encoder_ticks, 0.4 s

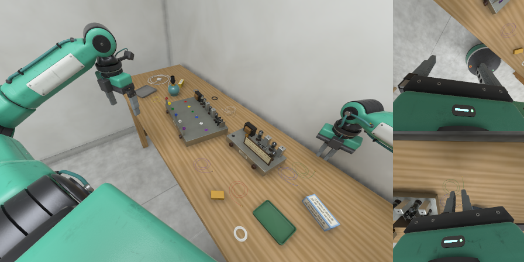R joints 84 28 -88 71 -94 88 -122, 715 -176 108, -1 0 -100, -25 -97 0, 15. L joints 0 84 25 119 97 -114 29, 396 506 282, 0 0 -100, 0 -100 0, 110. Torso joints 610. Base. Camera 126 45 606, 62 38 -69, 52 -86 0
3008,2364,1046,2860,977,3046,660,15,2044,3006,2332,3397,3151,749,2375,110,610,0,0,2048

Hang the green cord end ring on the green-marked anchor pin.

2963,2347,1032,2769,954,2994,608,15,2044,3006,2333,3397,3150,748,2375,110,610,0,0,2048
